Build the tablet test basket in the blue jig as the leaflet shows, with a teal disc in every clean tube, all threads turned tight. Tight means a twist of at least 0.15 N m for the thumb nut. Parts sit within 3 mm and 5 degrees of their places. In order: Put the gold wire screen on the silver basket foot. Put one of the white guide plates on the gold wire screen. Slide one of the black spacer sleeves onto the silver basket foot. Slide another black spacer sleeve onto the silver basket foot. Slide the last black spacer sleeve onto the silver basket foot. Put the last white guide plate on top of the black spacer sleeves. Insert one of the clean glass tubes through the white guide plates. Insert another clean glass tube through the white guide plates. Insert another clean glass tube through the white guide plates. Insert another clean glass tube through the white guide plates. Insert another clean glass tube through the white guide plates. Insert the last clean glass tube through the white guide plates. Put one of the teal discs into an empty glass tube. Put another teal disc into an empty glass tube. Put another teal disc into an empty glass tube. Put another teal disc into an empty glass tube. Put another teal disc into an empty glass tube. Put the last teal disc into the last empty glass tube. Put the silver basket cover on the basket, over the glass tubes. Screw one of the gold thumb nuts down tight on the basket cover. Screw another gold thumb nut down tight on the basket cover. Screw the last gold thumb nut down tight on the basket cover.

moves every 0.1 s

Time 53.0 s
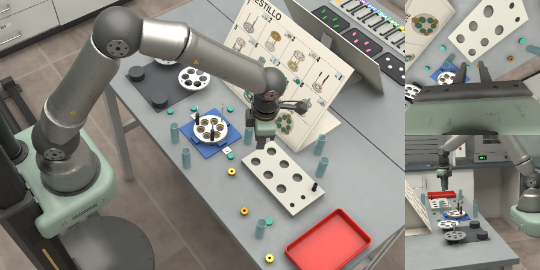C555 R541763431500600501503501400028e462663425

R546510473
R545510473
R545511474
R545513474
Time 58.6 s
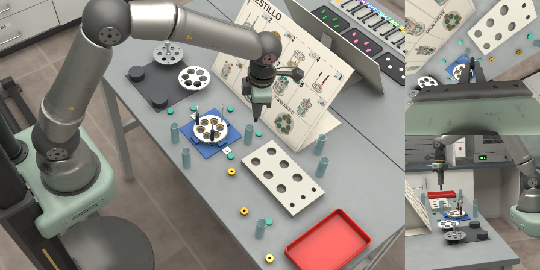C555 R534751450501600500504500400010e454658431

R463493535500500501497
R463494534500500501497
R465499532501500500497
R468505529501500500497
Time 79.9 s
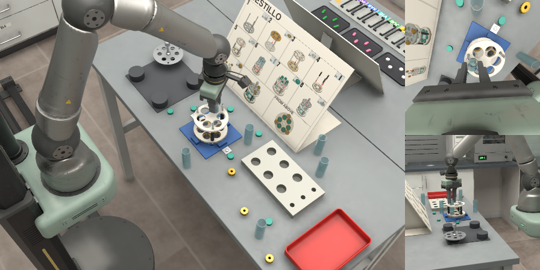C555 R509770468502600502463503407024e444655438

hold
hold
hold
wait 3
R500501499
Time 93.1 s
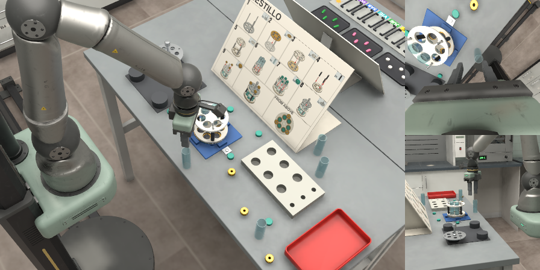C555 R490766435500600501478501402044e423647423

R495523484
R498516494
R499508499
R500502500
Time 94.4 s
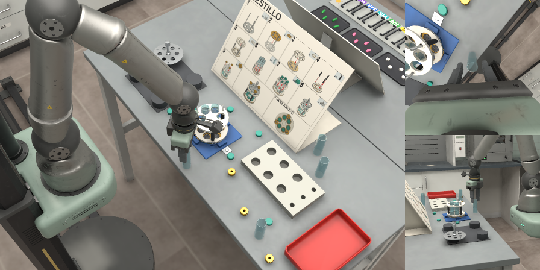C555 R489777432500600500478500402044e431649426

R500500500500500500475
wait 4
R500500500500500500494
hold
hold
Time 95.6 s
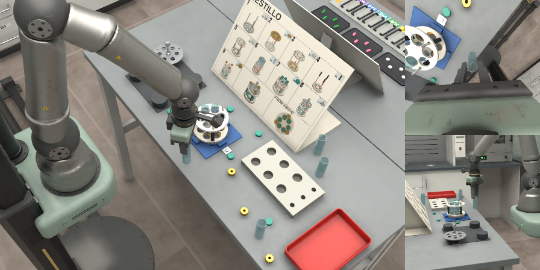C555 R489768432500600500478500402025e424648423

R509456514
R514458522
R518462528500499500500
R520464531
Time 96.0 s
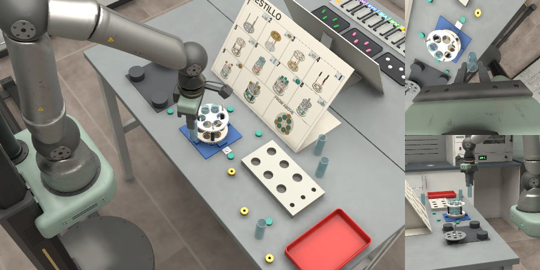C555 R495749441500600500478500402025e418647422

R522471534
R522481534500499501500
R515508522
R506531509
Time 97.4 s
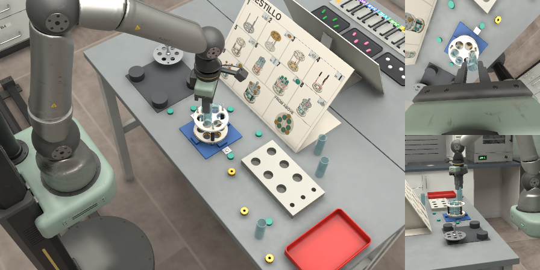C555 R504754455500600499479499402025e430649429

R500505500
R500505500
R500504500
R500504500
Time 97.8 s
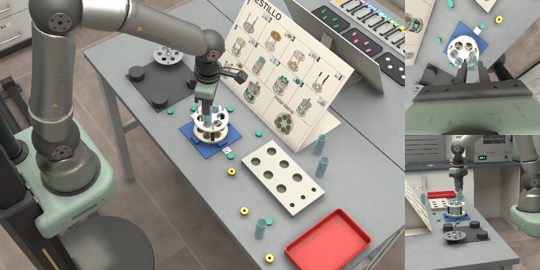C555 R504756455500600499479499402025e431650430

R499504500
R499504500
R500503500
hold
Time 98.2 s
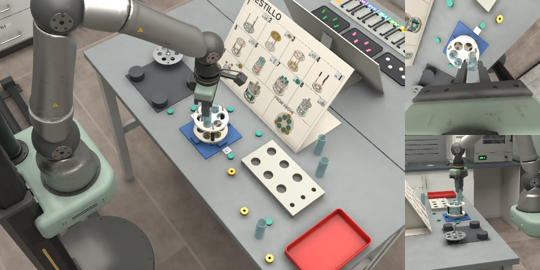C555 R504758455500600499479499402025e432650430

hold
hold
R500506500
R500513500
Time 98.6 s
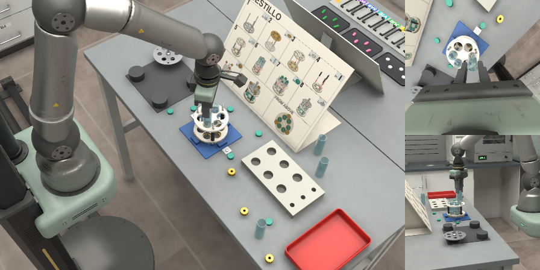C555 R504759455500600499479499402025e432650430

R500520500
R500523500
R499521500
R499516500
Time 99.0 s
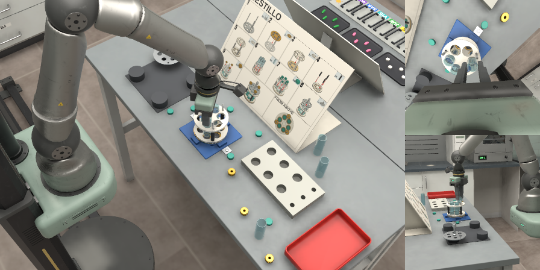C555 R503769455500600499480499402025e437652433

R500512500
R500509500
R500504500
hold
hold
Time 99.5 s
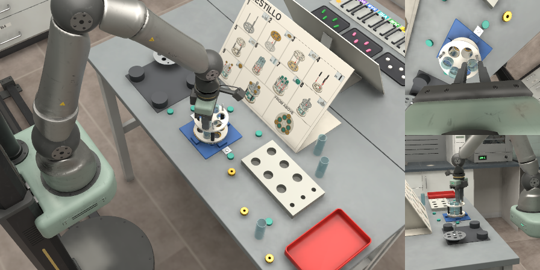C555 R503772455500600499480499402025e440653434

R500500500500500500510
R500500500500500500506
hold
hold
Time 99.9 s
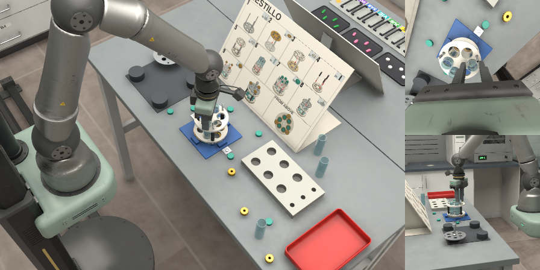C555 R504772455500600499480499402031e440653434

hold
hold
R500492500
R501482500
R503469499
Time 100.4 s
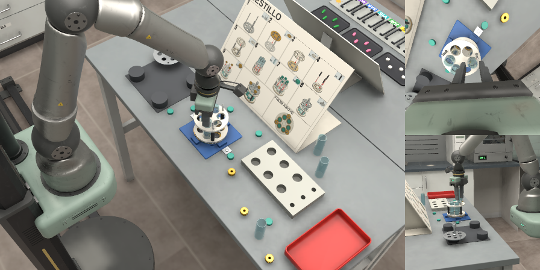C555 R504766454500600499479499402031e437652433

R509462497
R521463492
R533472487500499500513
R542486484
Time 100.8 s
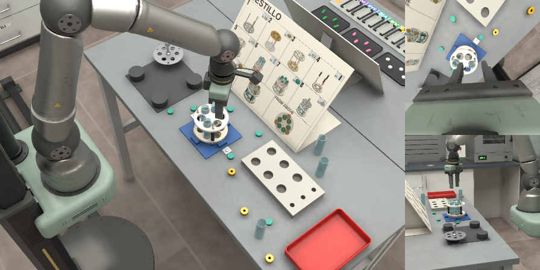C555 R515752450500600500480500402044e436651430

R545497483500499500500
R547505484500499500500e538515501
R547508483500499500500
R547509482500499500500
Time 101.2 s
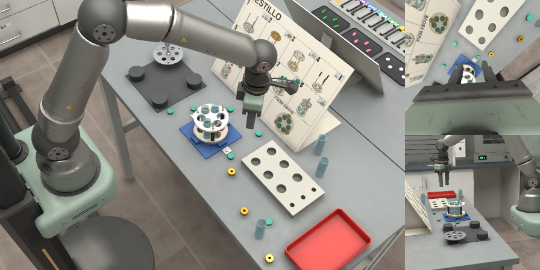C555 R536754443499600500482500402044e452657431

R546509483500498499500
R546509483
R547509483500499500500
R547510483500499500500
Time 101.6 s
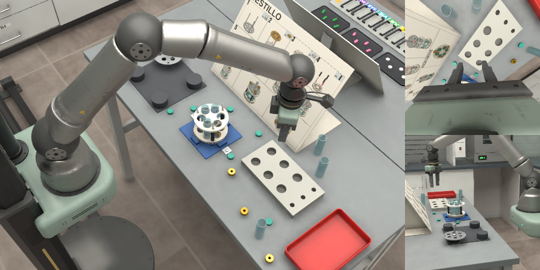C555 R557758435499600500484499401044e469669431

R546510483500499499500
R545511483500499499500
R545514484
R541519486500499499500
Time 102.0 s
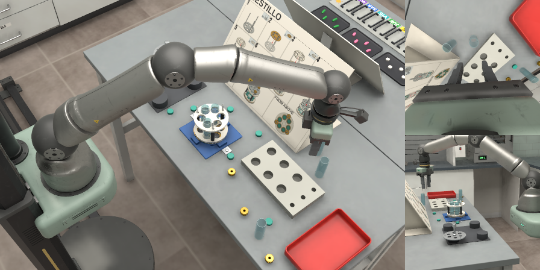C555 R577763428499600500485500401044e486686428

R534523488
R521521493
R509517497
R502508500
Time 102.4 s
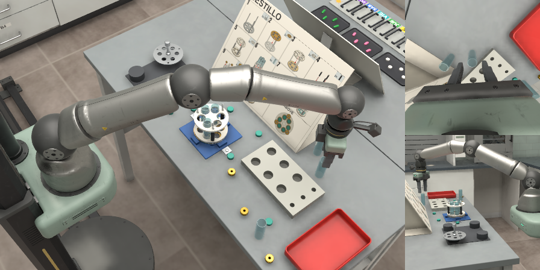C555 R584772425500600500486500401044e495700425

R500503500500499500500
hold
hold
R500505500
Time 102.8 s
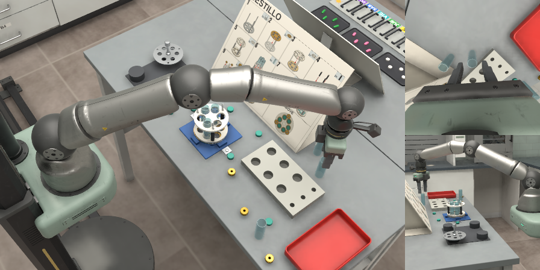C555 R584772425500600500487500401044e495700425

R500510500
R500511501
R500509501
R500505500
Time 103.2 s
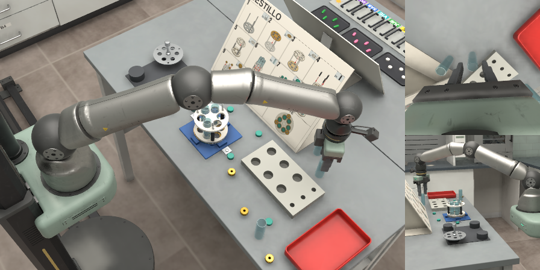C555 R584777426500600500487500401044e495701426

hold
hold
R500500500500500500475
hold
hold
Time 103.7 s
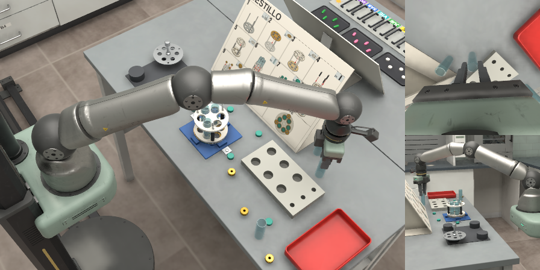C555 R584777425500600500487500401025e495701425

hold
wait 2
R500492500
R498483501
R489474504500499500500
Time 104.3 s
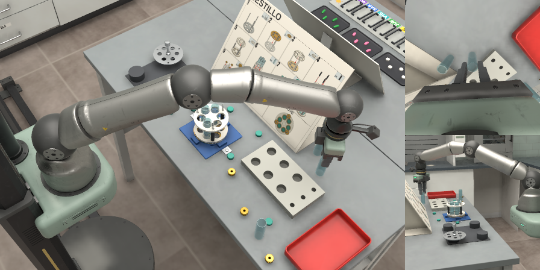C555 R584773426500600500487500401025e495700425

R478471509500497500500
R468472514500495500500
R461476516500495500500
R458479517500494500500
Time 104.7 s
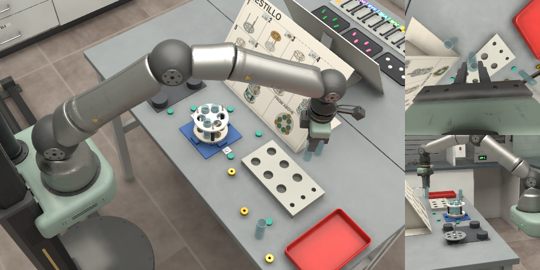C555 R571761431501600500493500400025e483681428

R457479517500494501500
R457480518500494501500
R457481518500494501500
R457481518500494501500
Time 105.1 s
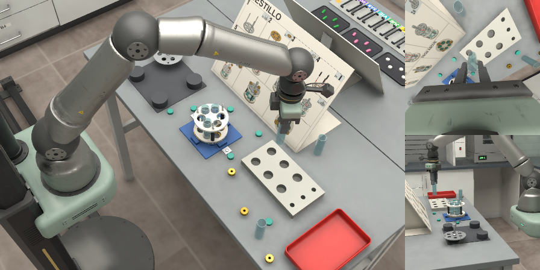C555 R551752439500600500502500400025e466666430

R458481518500494501500
R458481518499494500500
R457481518499494500500
R457481518500494501500
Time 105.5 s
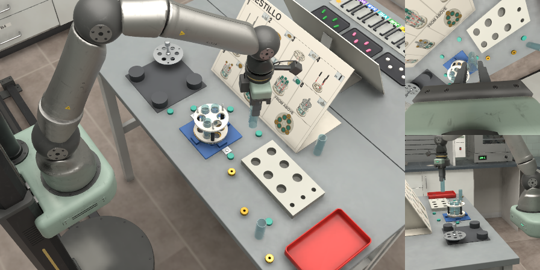C555 R532744447501600499512499401025e448655430

R457484518500494501500
R456491518500493501500
R459501518500494501500
R475519511500497501500
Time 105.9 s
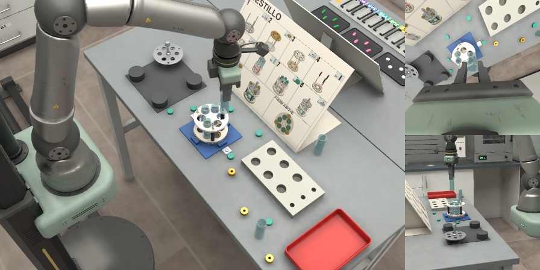C555 R513740455501600499521499402025e433650428

R491534504
R499532501500499500500
R500521500
R500509500
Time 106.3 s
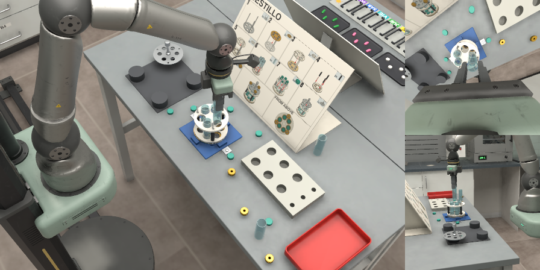C555 R511753456500600499523499403025e436651430

hold
R500500500
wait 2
R500501500
R500503500
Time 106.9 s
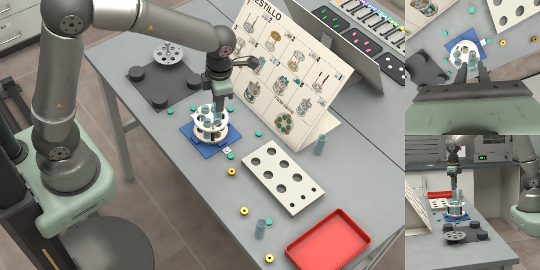C555 R511754456500600499523499403025e436651430

R500504500
R500504500
R500505499
R500505499
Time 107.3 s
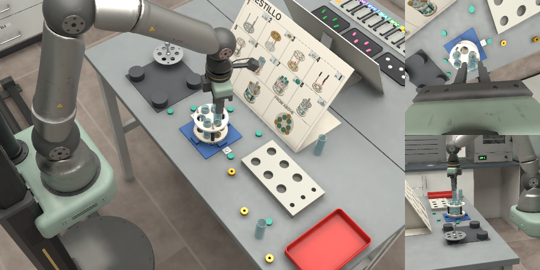C555 R511756456500600499523499403025e437651430

R500504500
R500504500
R500503500
hold
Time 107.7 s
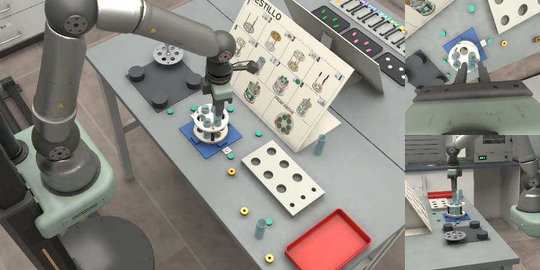C555 R511757455500600499523499403025e438651430

hold
R500506500
R500514500
R499521500
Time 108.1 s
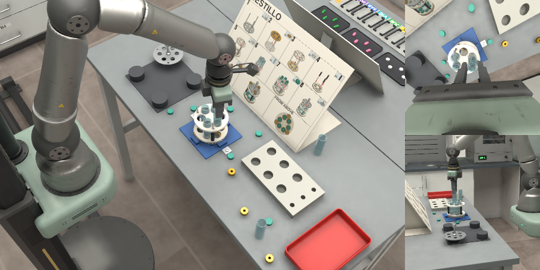C555 R511760455500600499523499403025e439652431

R499523500
R500521501
R500517501
R500512500
